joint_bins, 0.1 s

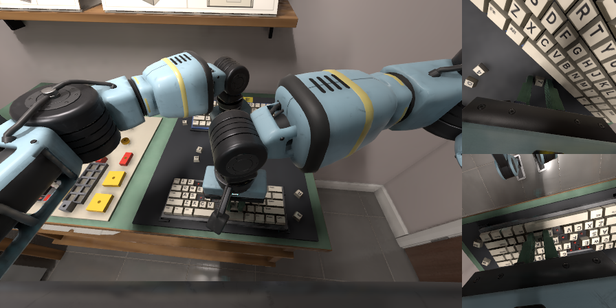R joints 131 15 -100 118 95 -79 -73, 365 -8 49, -1 -1 -100, 9 100 -1, 17. L joints 120 3 -95 58 91 -85 -99, 609 3 22, 0 0 -100, 43 -90 0, 25. Torso joints 335. Base. Head 0 51. Camera 213 0 429, 62 0 -78, 0 -100 0

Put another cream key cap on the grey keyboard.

128 128 128 128 128 128 128 31 128 128 128 127 128 128 127 58 128 128 128 128 128 128
